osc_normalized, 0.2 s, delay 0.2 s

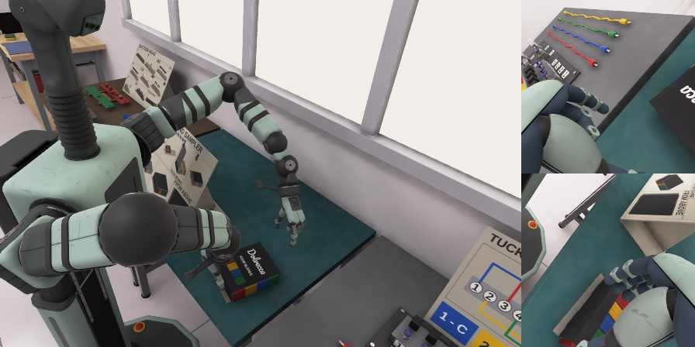R 335 -20 982, 16 -9 -98, -58 79 -17, 71, tips 12 -3 104, 18 81 105, 3 81 105, -11 81 102. L 499 159 976, -16 -13 -98, -61 79 -1, 48, tips 13 2 104, 13 -81 105, 5 -37 62, -8 -34 56. Base. Camera 486 -536 1689, -8 81 -59, 99 14 6

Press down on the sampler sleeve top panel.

done
